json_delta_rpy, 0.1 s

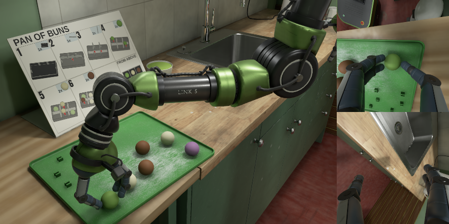R 508 -298 128, 63 -11 -77, 76 -13 64, 126, tips 0 -75 146, 12 74 147, -12 74 147. L 158 681 35, 3 -14 -99, -25 96 -15, 34, tips 0 26 145, 12 -24 147, -12 -26 146. Base. Camera -366 783 540, 78 -37 -50, -43 -90 -1

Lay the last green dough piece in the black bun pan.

{"left": {"grip": 0.21, "thumb": {"thumb_x": 0.0, "thumb_y": -1.0, "thumb_z": 0.0}, "index": {"index_x": 0.0, "index_y": 1.2, "index_z": 0.0}, "middle": {"middle_x": 0.0, "middle_y": 1.0, "middle_z": 0.0}}}
